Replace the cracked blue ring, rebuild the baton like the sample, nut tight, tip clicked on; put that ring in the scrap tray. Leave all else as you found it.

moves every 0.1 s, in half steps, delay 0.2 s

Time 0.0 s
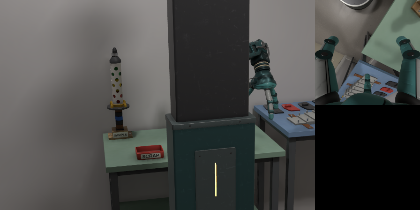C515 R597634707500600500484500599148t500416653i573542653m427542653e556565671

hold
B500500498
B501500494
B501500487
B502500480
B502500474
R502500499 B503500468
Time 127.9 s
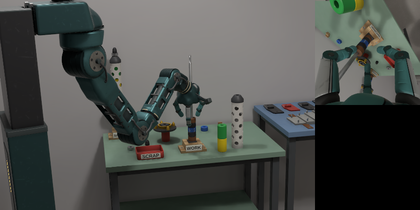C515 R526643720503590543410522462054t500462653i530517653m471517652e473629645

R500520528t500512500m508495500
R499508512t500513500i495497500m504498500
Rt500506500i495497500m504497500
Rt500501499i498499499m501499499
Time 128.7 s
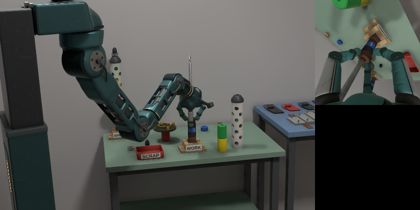C515 R527647726503590544410522463033t500473652i519511651m478513652e473627647

Rt500505498i500500501m505497498
Rt500504499i503501501m503498499
hold
R500482500
R500460500
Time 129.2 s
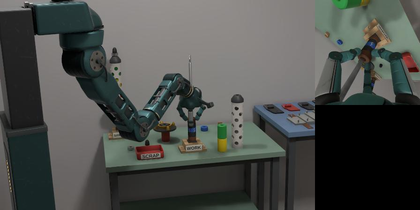C515 R527647726503590544410522463033t500473652i518511651m478513652e473627647

R500434500
R500420498
R500410500
R500410500
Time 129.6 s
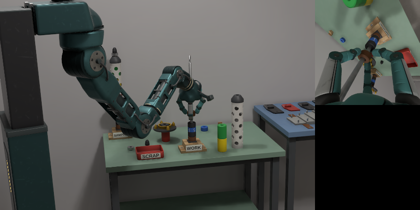C515 R527635726504590544410522463034t500473653i519511651m478513653e476624650

R500412500
R500412500
R500410500
R500410500
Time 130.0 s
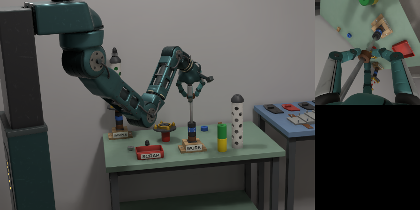C515 R527617726504590544410522463034t500473653i519511651m478513653e481615657

R500410500
R500410500
R500410500
R500412500
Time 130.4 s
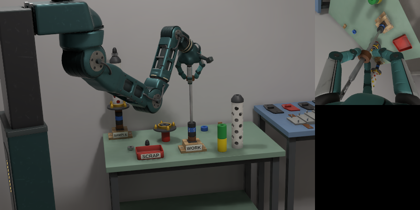C515 R527595726504590544410522463034t500473653i519511651m478513653e486603664

R500412500
R500412500
R494422500
R486438503
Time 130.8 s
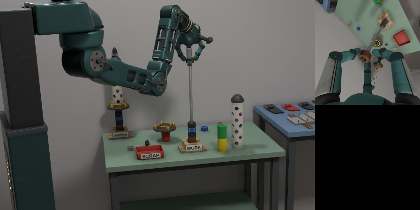C515 R527579726503590544410522463034t500473653i519511651m478513653e490589669

R463462510498500500500
R435486518494502500500
R410508526492502501500
R398520529492502501500
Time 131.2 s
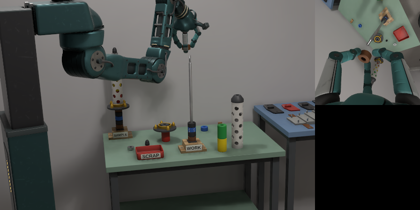C515 R520570728503591542410521463034t500473653i519511651m478513653e487582674

R396532529490502501500
R400544527490504501500
R407558524490504503500
R413570524490502503500
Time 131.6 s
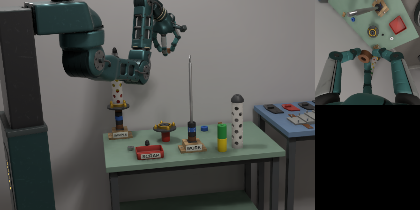C515 R498577734504593536409518463034t500473653i519511651m478513653e470587681

R423580521490502503500
R433590518490502501500
R445598516490502501500
R453602513492502503500
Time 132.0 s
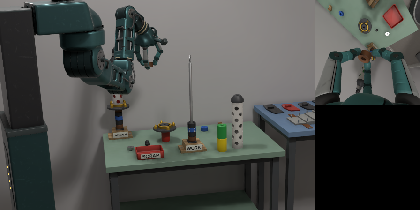C515 R482593738504595530408515464034t500473653i519511651m478513653e457597681

R457604513492502503500
R459606511492502501500
R459606511492502501500t500503499m504497498
R459606511492502501500
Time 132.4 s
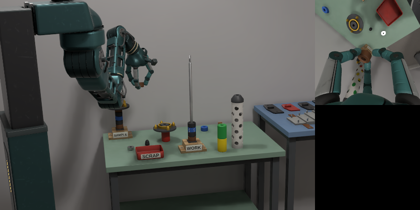C515 R471618741503597523407511465034t500473653i519511651m478513653e449608675

R461604513494502500500
R459604511494502502500
R459606511492502503500
R459606511492502501500
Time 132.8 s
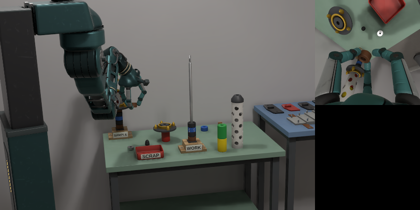C515 R464637743503598518407509465034t500473653i519511651m478513652e444616670

R461604513494504500500t500504499i499499500m505496498
R461602511494504500500t500505499m505496498
R468592508494502500500t500506498i498499499m506495497
R478576505i497498499m507495497
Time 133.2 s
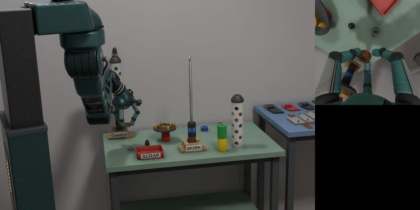C515 R454662745503599512406506467033t500473653i518511651m478513652e439618668

R488556503498500502500m507495497
R494540500i499500500m506495498
R500528500t500505498i501501500m505496498
R500524500t500503499i503502501m504497499
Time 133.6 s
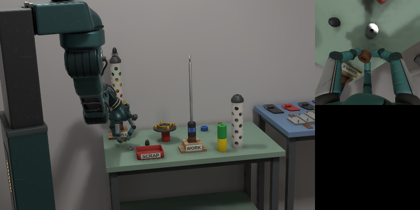C515 R452673746502599510406505467031t500473653i516509650m478513652e438617668

R500516500m504496498
Rm504497499
Rt500501500i499500500m501499500
Rt500499500m499500500
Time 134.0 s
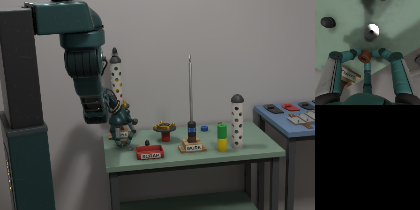C515 R452676746502599510406505467033t500473652i519511651m478513652e438617668

Ri500500499m499501500
Rt500498500i501501500m498501500
Rt500498500i502501500m498501500
Rt500496500i504502500m497502500
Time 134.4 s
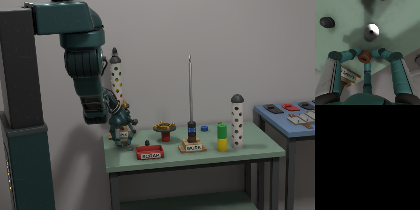C515 R452676746502599510406505467035t500471653i518511650m476514653e438618668

Rt500495500i508505501m495503500
Ri509505502
Rm497502500
Ri504502501
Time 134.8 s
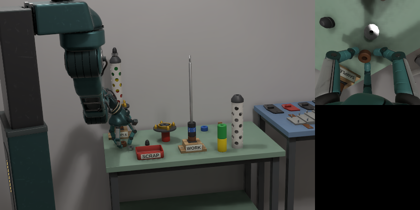C515 R452676746502599510406505467047t500466653i525515651m472516653e438618668

hold
hold
R502476496
R507450491502500500500
R527432478504498500500
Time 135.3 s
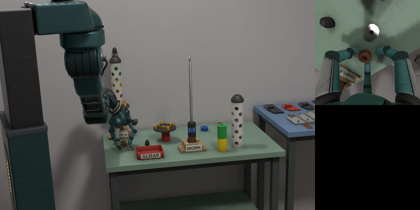C515 R452676746502599510406505467052t500465653i529517652m471517653e438618668

R550428463508498497500
R571434451510498497500
R587444446512496499500
R595452448512496499500
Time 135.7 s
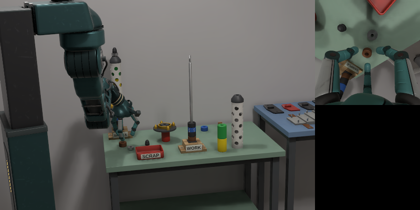C515 R461660739503599516406508466052t500465653i529517652m470517653e442624661

R599458449514496497500
R601464455514496497500
R603468457514496497500
R608472461514496497500
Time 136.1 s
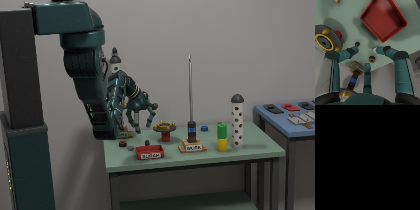C515 R479652730503597525407512465052t500465653i529517652m470517653e451631652

R608478463514496499500
R610484465514496499500
R610488471514496497500
R609494477512498497500
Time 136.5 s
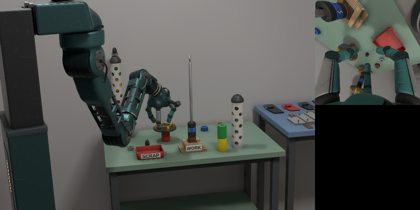C515 R504646722503593536409517463052t500465653i529517652m470517653e462632646

R599502485512498497500
R573514505510498497500
R546526527t500503500i498499501m503498500
R523530539t500509500i494496501m508496500
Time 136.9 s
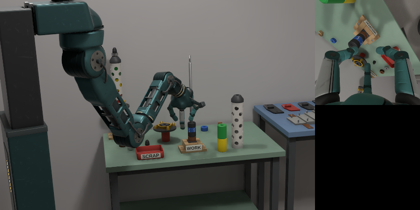C515 R523646718504590543410521463052t500465653i529517652m470517653e471631643

R507528538t500502499i498499499m503499499
R500518524t500506498i493496497m507496497
R501504510502500500500t500505500i496498500m504498500
R500500500t500503501i498499501m502499501
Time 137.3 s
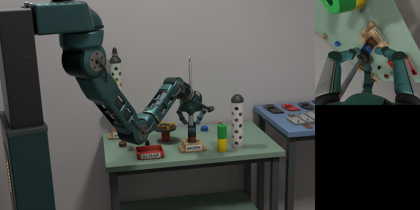C515 R527652726504590543410522462040t500471652i524514651m476514651e472629646

Rt500497500i498499501m497502501
Rt500502499i499500500m501499499
Rt500506498i495497498m506496498
Rt500509498i493496497m509495497
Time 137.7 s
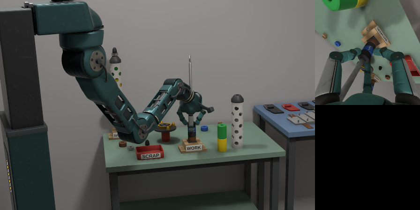C515 R527652726503590544410522463038t500472652i522512652m476514653e472629645

Rt500507498
Ri497498499
hold
hold
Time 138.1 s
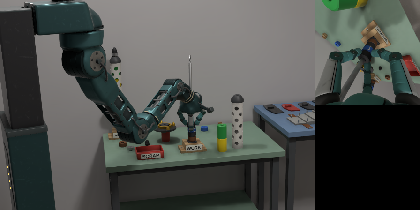C515 R527652726504590544410522463030t500474652i515509650m477513652e472629645

hold
R500476500
R500450500
R500426500
R500416500
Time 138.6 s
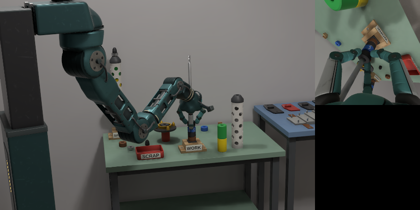C515 R527645726504590544410522463030t500474652i515509650m477513652e473628647

R500408500
R500408500
R500410500
R500410500
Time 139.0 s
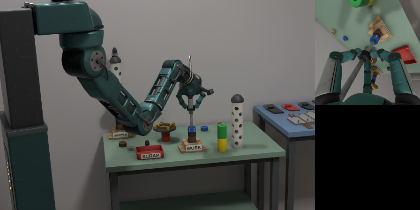C515 R527629726504590544410522463030t500474652i515509650m477513652e477621652

R500410500
R500410500
R500410500
R500408500
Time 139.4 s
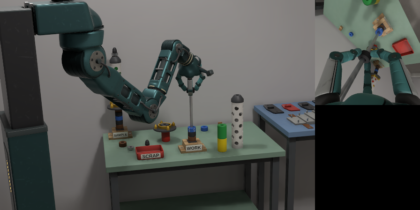C515 R527610726504590544410522463030t500474652i515509650m477513652e482612659

R500410500
R500410500
R500410500
R500410500
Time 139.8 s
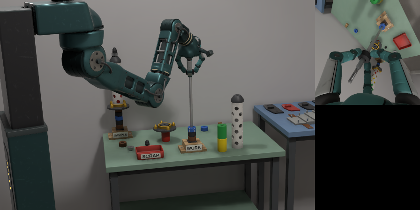C515 R527591726504590544410522463030t500474652i515509650m477513652e487599666

R500416500
R498424500
R484448503
R466474508
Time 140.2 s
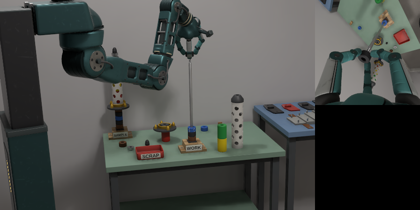C515 R527574726504590544410522463030t500474652i515509650m477513652e491585670

R437500516500502500500
R415518522
R403542524500502500500
R407558524500504500500
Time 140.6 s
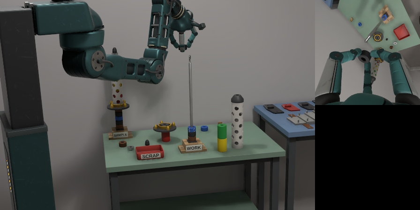C515 R513573730504590544410522464030t500474652i515509650m477513652e484585675

R417576522
R429588517498502500500
R437594514498502500500
R439596514
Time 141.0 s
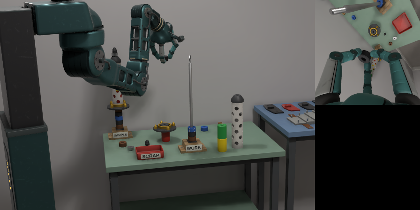C515 R496590734505590544409522465030t500474652i515509650m477513652e469599676

R439596516500502500500
R439598516
R441598514500504500500
R441598514
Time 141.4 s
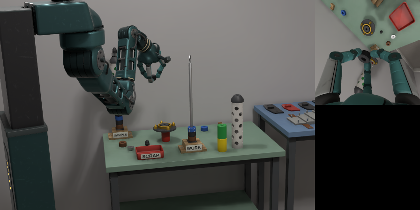C515 R485607737506590544408522467030t500474652i515509650m477513652e457614670

R439596514
R439596514500502500500
R439596514
R439596514500502500500
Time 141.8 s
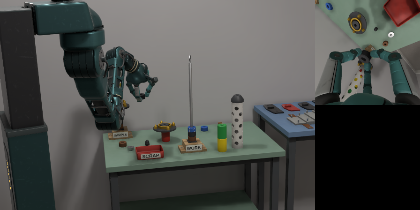C515 R472628740507590543408522468030t500474652i515509650m477513652e447625661

R439596514500504500500
R439596516
R443592514
R449584511502502500500
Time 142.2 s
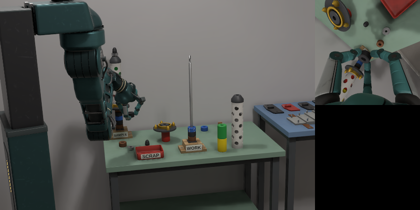C515 R460648743508590543407522470030t500474652i515509650m477513652e440630654

R464568508
R482550503
R496528500
hold
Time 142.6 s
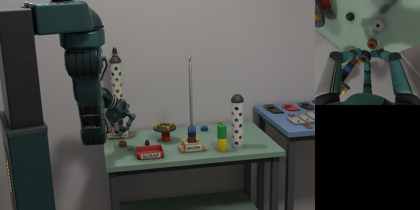C515 R452663745508590544407523472030t500474652i515509650m477513652e437632651

hold
R500498500
R500502500
R500512500
R500526500
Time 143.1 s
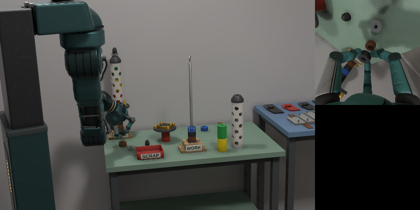C515 R452664745508590544407522471030t500474652i515509650m477513652e437632651

R500528500
R498526500
R500522500
R500520498t500505499m506498498
